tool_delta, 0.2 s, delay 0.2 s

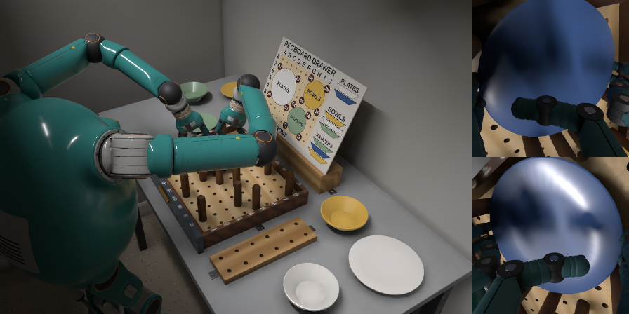R -66 885 1190, -40 91 -6, 91 41 11, 40, tips 0 24 113, 12 81 144, -12 83 143. L -120 888 1178, 40 92 5, 91 -40 11, 39, tips 0 -24 114, 12 -82 143, -12 -80 144. Base. Camera 974, -1 62 78, 100 2 0

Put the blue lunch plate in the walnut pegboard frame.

R500502515501500500485t500500500i500490504m500491504 L500498513499500500485t500499500i500508504m500509504 B500500500
